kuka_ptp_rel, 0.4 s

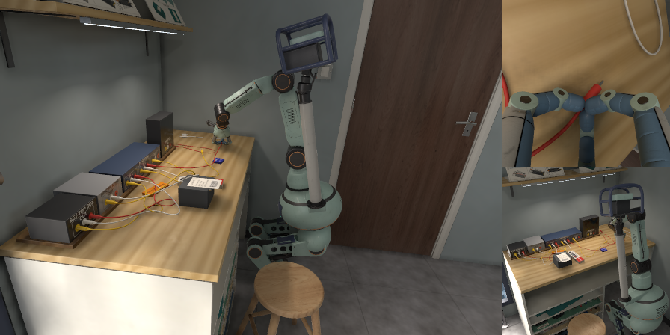R joints 7 -2 117 -42 51 163, 408 -184 25, 7 -56 -83, -81 -52 28, 3, tips 0 -11 132, 6 3 130, -8 6 132. Torso joints 18. Base. Camera 155 1435 569, 4 -92 -39, -99 -8 7

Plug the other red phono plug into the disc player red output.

PTP_REL {A1 -1.04, A2 -0.87, A3 -1.34, A4 0.98, A5 2.29, A6 -0.93}
GRIP(0.0)
SET_thumb({thumb_x 0.0, thumb_y 2.8, thumb_z -1.1})
SET_index({index_x -3.4, index_y -1.7, index_z -2.5})
SET_middle({middle_x 3.8, middle_y -2.1, middle_z -2.1})
